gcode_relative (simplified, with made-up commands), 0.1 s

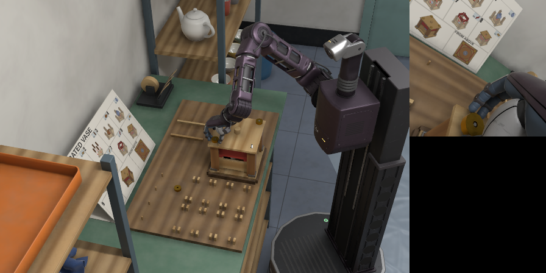R 488 -102 189, 0 -1 -100, 68 -73 0, 28, tips 13 19 104, 20 60 105, 5 60 106, -8 35 48, -18 35 43. Base. Camera 828 1266 1468, -16 -73 -67, -97 25 -4

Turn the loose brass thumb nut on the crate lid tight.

G91 G1 X-0.5 Y-0.2 Z0.2 A0.0 B-0.1 C11.1 S34.1
M100 (middle) 0.0 -0.9 0.0
M100 (little) 1.0 -1.3 0.5
